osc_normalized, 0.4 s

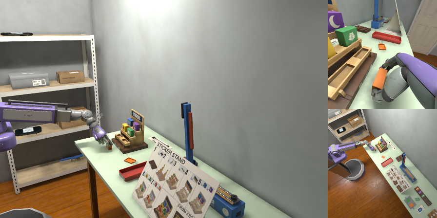R 662 -246 46, 47 -6 -88, -13 -99 0, 54, tips 15 10 122, 24 78 123, 6 79 123, -8 32 78, -18 32 70. Base. Camera 47 -1700 797, 56 76 -31, 81 -59 1

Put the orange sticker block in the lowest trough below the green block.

[-0.003, -0.004, -0.004, 0.000, 0.000, 0.000, 0.22, 0.008, 0.163, -0.030, -0.006, -0.077, -0.013, 0.000, -0.050, -0.011, -0.001, -0.007, -0.019, 0.003, 0.003, -0.016, 0.000, 0.000, 0.000]
